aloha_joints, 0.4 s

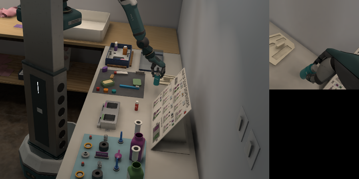R joints 72 68 86 -12 0, 269 -595 120, 0 0 -100, 31 -95 0, 18, tips 15 24 125, 15 69 126, 6 44 63. Torso joints 838. Base. Camera -1315 -1311 1026, 76 41 -51, 53 -84 10
[1.256, 1.194, 1.503, -0.205, 0.001, 0.19, 0.015, 0.024, 0.125, 0.015, 0.069, 0.126, 0.006, 0.044, 0.063, 0.838, 0.000, 0.000, 0.000]

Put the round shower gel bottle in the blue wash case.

[1.107, 0.985, 1.780, -0.267, -0.002, 0.03, 0.016, 0.037, 0.122, 0.017, 0.055, 0.123, 0.006, 0.045, 0.063, 0.838, 0.000, 0.000, 0.000]
